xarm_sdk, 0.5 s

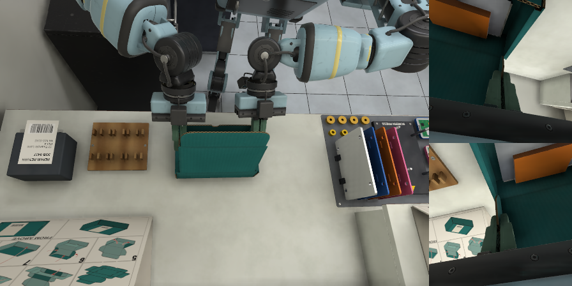R 626 -219 143, 60 7 -80, -12 99 -1, 2. L 592 -31 129, 73 14 -67, -20 98 -1, 2. Base. Camera 815 -179 724, -33 7 -94, -9 99 10
right.set_servo_cartesian([625.9, -219.4, 143.3, -179.6, 36.9, -172.8])
right.set_gripper_position(18)
left.set_servo_cartesian([591.7, -31.5, 128.5, -178.9, 47.7, -167.8])
left.set_gripper_position(18)
base.move(0.0, 0.0, 0.0)

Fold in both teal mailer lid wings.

right.set_servo_cartesian([595.4, -220.5, 108.9, -182.6, 62.3, -174.6])
right.set_gripper_position(0)
left.set_servo_cartesian([569.9, -35.9, 91.7, -174.3, 73.2, -163.9])
left.set_gripper_position(7)
base.move(0.1, -0.1, 0.0)
